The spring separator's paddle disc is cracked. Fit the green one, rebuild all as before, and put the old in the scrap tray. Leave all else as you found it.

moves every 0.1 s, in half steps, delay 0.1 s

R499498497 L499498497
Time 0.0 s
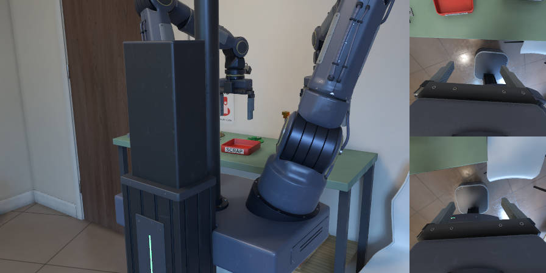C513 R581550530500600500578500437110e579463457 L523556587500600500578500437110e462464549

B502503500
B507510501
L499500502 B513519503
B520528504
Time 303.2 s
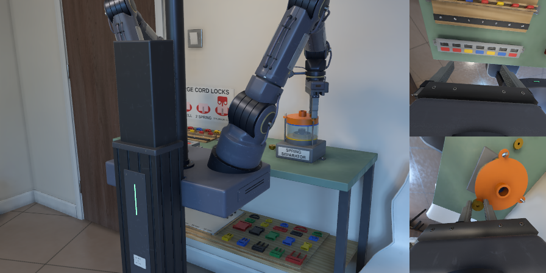C513 R593560600500600500517500598027e568467534 L445554679500600500581500441110e426463610

R499498497500612500500
R499498497502610501500
R499498497502612501500
R499498497500612500500
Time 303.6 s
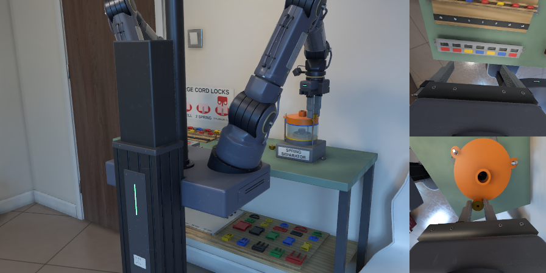C513 R594560601500600501590500543027e566466536 L445554679500600500581500441110e426463610

R499498497499610502500
R497498497499610502500
R497498497499610502500
R497498497499612502500
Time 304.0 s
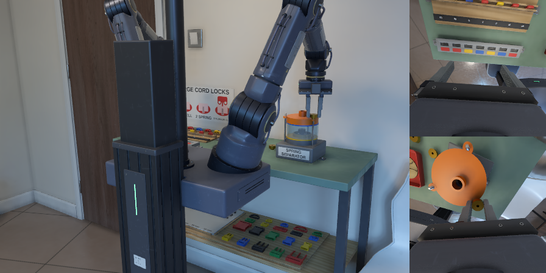C513 R594560601500600501596500472027e565465537 L446554679500600500581500441110e426463610

R497498497499610502500
R497498497499610502500
R497498497499606502500
R497498497500580500500
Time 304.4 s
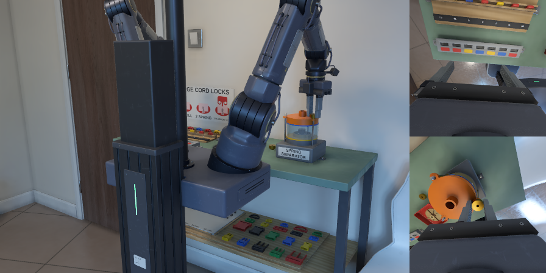C513 R594560600500600500543500410027e563464538 L446554679500600500581500441110e426463610

R497498497500550500500
R497498497500540500500
R496498499500536500500
R497498497500534500500
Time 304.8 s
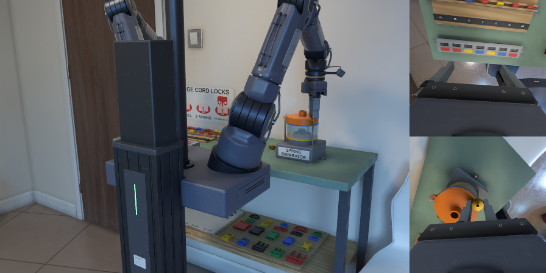C513 R594560600500600500504500400027e562464539 L445554679500600500581500441110e426463610

R499498497502540501500
R499498497502568501500
R499498497500594500500
R498498499500608500500
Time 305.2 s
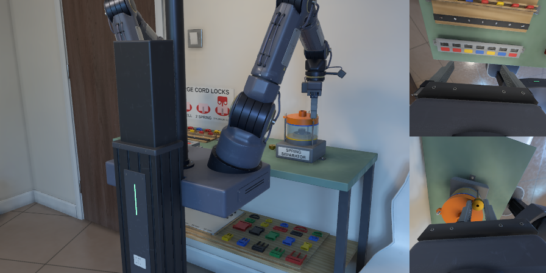C513 R594560600500600500452500412027e560464540 L445554679500600500581500441110e426463610

R498498499502610501500
R499500497502610501500
R499500497500610500510
R499500497500610500509
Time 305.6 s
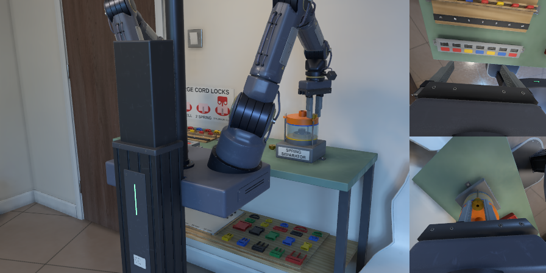C513 R594560600500600500406500466027e559463541 L445554679500600500581500441110e426463610

R499498497500596500500
R498498499500518500500
R498498499500434500500
R499500497502398501500
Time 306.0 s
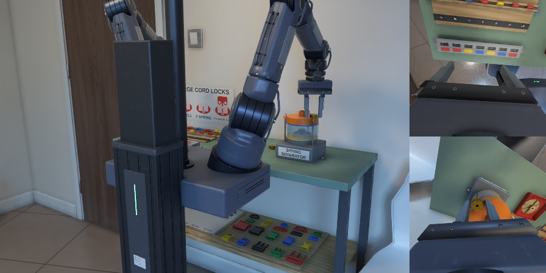C513 R593560601500600500400500501036e557463543 L445554679500600500581500441110e426463610

R501500498502390501500
R501498498500388500500
R499498497500390500500
R499498497500390500500
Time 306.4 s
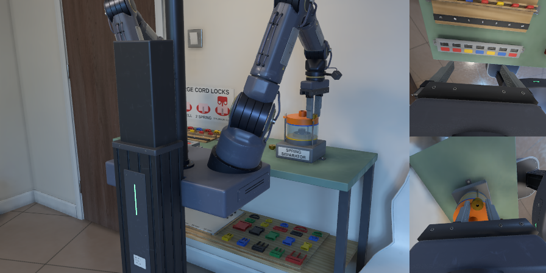C513 R593560600500600500431500427036e560463541 L445554679500600500581500441110e426463610

R501500498501388498500
R501500498501390498500
R499498497500390500500
R499498497500392500500
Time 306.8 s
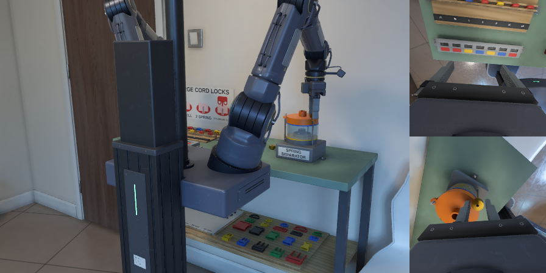C513 R593560600500600500520500402036e562464538 L445554679500600500581500441110e426463610

R501498498500392500500
R501500498500390500500
R498500499500388500500
R498498499500392500500
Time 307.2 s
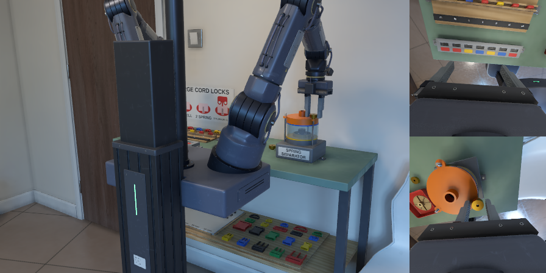C513 R594560600500600500580500440036e564465537 L445554679500600500581500441110e426463610

R499498497500392500500
R499498497501390498500
R499500497501388498500
R501500498500388500500
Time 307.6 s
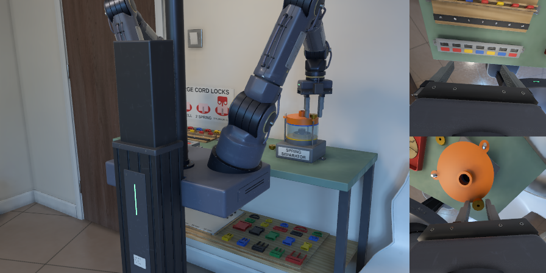C513 R593560600500600500598500519036e565465536 L445554679500600500581500441110e426463610

R501500498500390500500
R499498497500388500500
R499498497500390500484
R500498500500392500500
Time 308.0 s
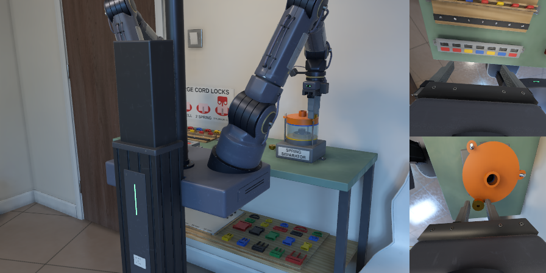C513 R593560600500600500551500586036e567466535 L445554679500600500581500441110e426463610

R501500498501400498500
R499500497501436498500
R499500497500478500500
hold
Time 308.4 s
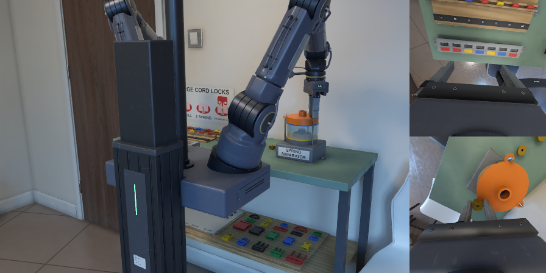C513 R594560600500600500494500600027e569467534 L445554679500600500581500441110e426463610

hold
R499500497500500500490
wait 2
R499500497500546500500
R499500497500594500500
R499500497500610500500
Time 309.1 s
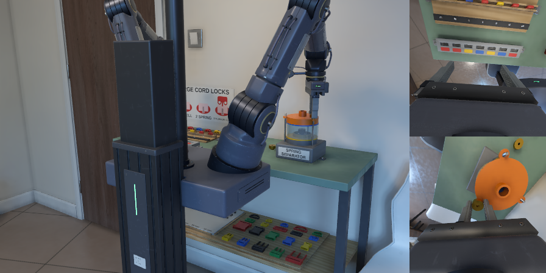C513 R594560600500600500518500598027e568467534 L445554679500600500581500441110e426463610

R499500497500610500500
R499500497500612500500
R499500497500606500500
R499500497502580501500
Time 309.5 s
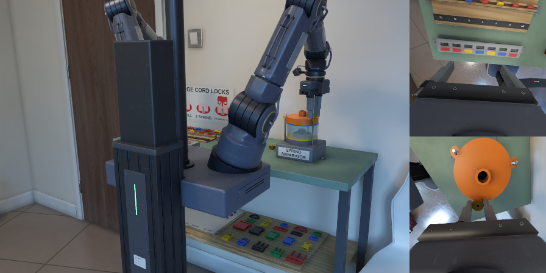C513 R594560601500600500585500552027e567466536 L445554679500600500581500441110e426463610

R499500497502550501500
R499500497500540500500
R499500497500536500500
R497500497500536500500
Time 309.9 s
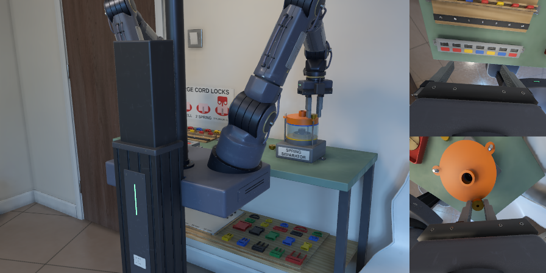C513 R594560601500600500599500515027e566466536 L445554679500600500581500441110e426463610

R497500497500542500500
R497500497500568500500
R497500497499594502500
R497500497499608502500
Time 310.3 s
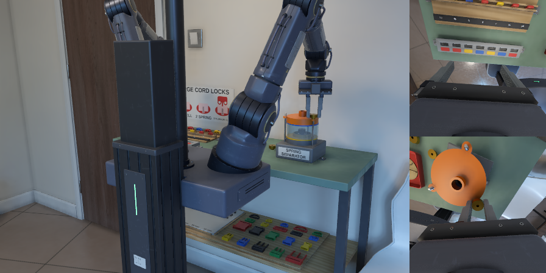C513 R594560601500600500596500471027e565465536 L445554679500600500581500441110e426463610

R497500497499610502500
R497500497499610502500
R497500497499610502500
R497500497501608503500
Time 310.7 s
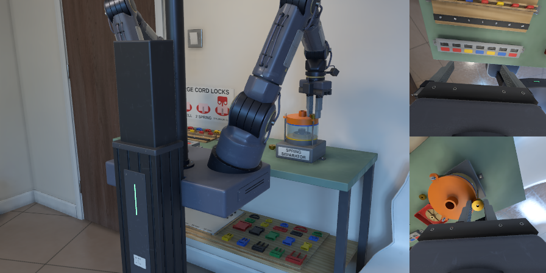C513 R594560600501600500543500410027e563464538 L445554679500600500581500441110e426463610

R497500497502610501500
R496500499500610500500
R496498499500606500500
R496498499502578501500
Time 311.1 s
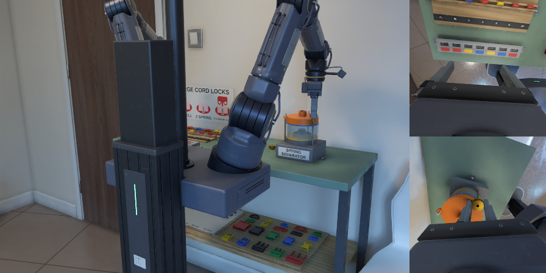C513 R594560600501600500462500407027e561464539 L445554679500600500581500441110e426463610

R496498499502552501500
R496498499500538500500
R496498499500536500500
R496498499502536501500
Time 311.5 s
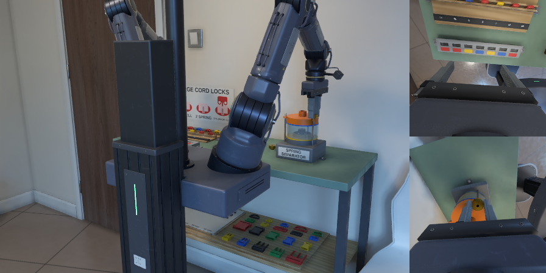C513 R594560600500600500429500430027e560463540 L446553679500600500581500441110e426463610

R496498499502542501500
R496498499500568500500
R496498499500594500500
R498498499500608500500
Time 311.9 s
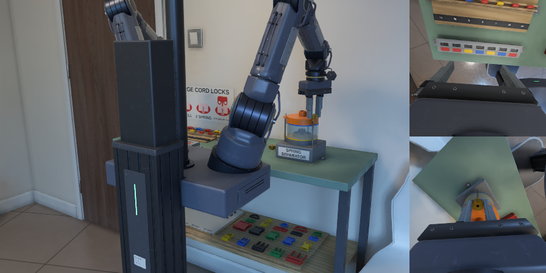C513 R594560600500600500406500467027e559463541 L446553679500600500581500441110e426463610

R498500499500604500500
R498498499502578501500
R499498497500480500500
hold
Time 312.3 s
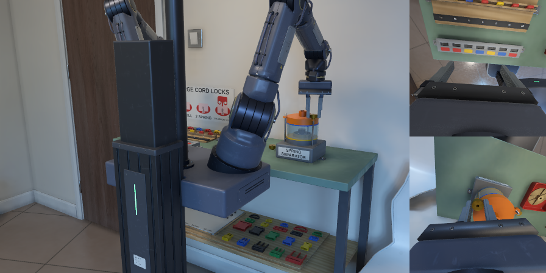C513 R594560600500600500403500526027e557462543 L445554679500600500581500441110e426463610

hold
hold
hold
R499500497500518500500
R499500497500534500500
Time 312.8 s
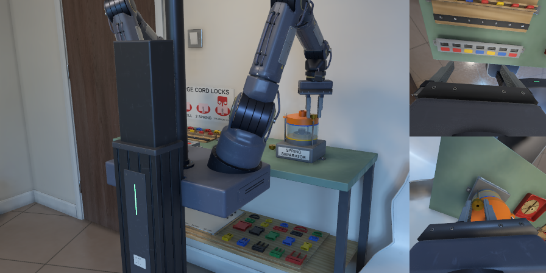C513 R594560600500600500400500507027e557463542 L445554679500600500581500441110e426463610

R499498497500526500500
R499498497500510500500
hold
hold
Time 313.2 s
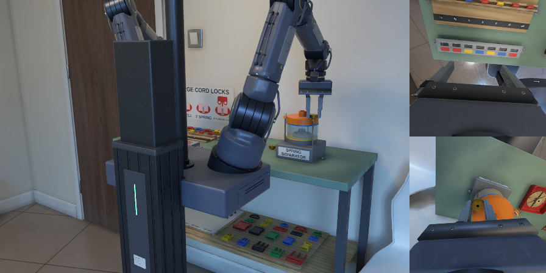C513 R594560600500600500403500524027e557463542 L445554679500600500581500441110e426463610

R500498500500502500515
hold
hold
hold
R499500497
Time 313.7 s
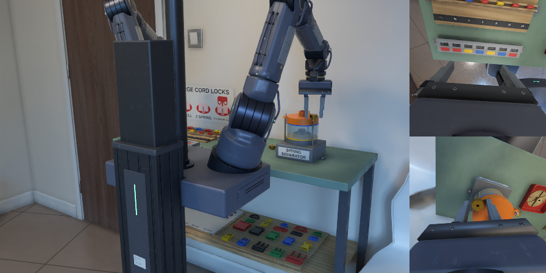C513 R594560600500600500403500525042e557463543 L445554679500600500581500441110e426463610

hold
hold
hold
R499470497500494500500
R495444502500484500500
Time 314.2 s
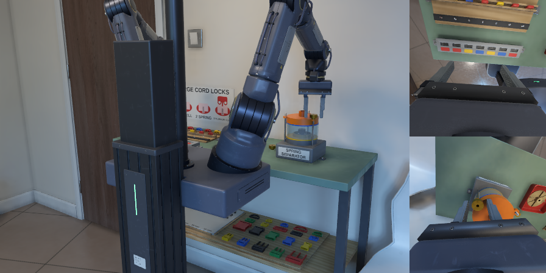C513 R594559600500600500403500524042e557463543 L445554679500600500581500441110e426463610

R476444527500460500500
R457462556500438500500
R441490574500434500500
R438516577500442500500
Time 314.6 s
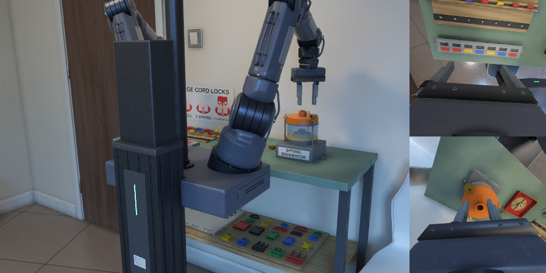C513 R587549609500600500401500489042e556462542 L445554679500600500581500441110e426463610

R440534577500450500500
R441548574500454500500
R447562565502456501500
R452570557502460501500
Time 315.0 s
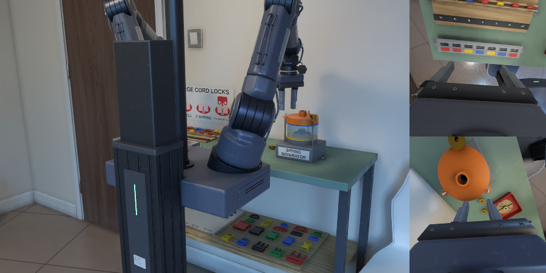C513 R574558626501600499412500452042e554465557 L445554679500600500581500441110e426463610

R461580549500462500500
R466592543500460500500
R476598529502462501500
R485594518502468501500
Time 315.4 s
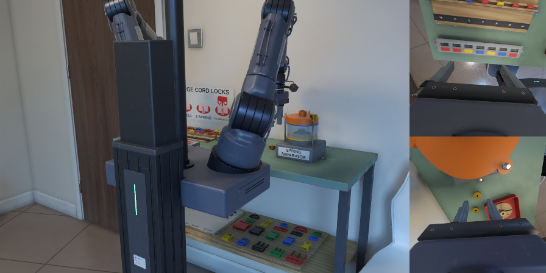C513 R565577637500600499430500428042e554472573 L445554679500600500581500441110e426463610

R493576508502478501500
R497552501502486501500
R501524496
R501504496
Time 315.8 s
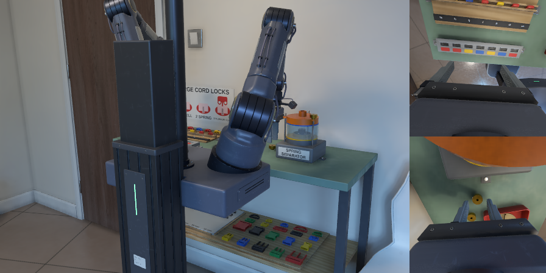C513 R564592639500600500442500418042e556479582 L445554679500600500581500441110e426463610

hold
hold
hold
R501514498
R501528498
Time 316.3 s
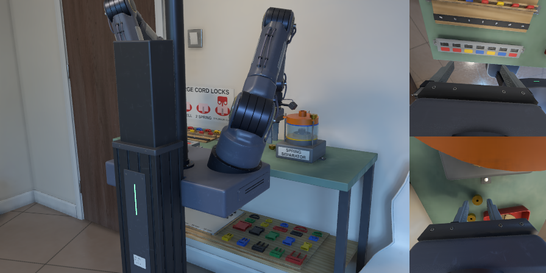C513 R564592639500600500442500419042e557479583 L445554679500600500581500441110e426463610

R501528496
R501522496
R501514498
hold
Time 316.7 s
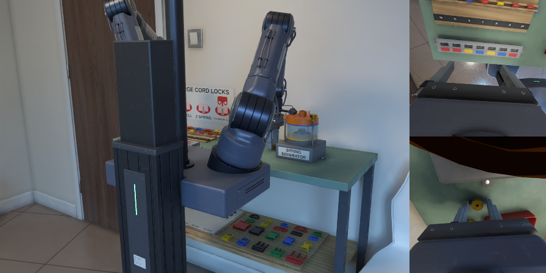C513 R564598638500600500442500419042e557482586 L445554679500600500581500441110e426463610

hold
R501498498500500500474
hold
hold
hold
